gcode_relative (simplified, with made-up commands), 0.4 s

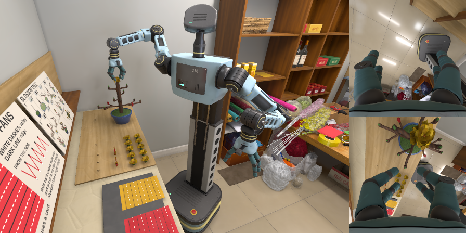R 221 -539 396, -1 -1 -100, -99 12 1, 35, tips 18 -25 130, 19 26 130, -19 26 130, -19 -25 130. L 259 397 216, 0 0 -100, 0 -100 0, 112, tips 19 66 131, 19 -66 131, -19 -66 131, -19 66 131. Base. Camera 897 556 751, -68 -57 -47, -65 76 2

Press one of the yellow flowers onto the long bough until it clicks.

T1 G91 G1 X25.4 Y45.1 Z-57.9 A-0.2 B-0.2 C15.7 S44.2
T1 M100 (thumb) 0.0 -5.5 0.8
T1 M100 (index) 0.0 7.5 1.5
T1 M100 (middle) 0.0 7.0 1.5
T1 M100 (ring) 0.0 -7.2 1.3
T2 G91 G1 X0.4 Y0.1 Z-0.2
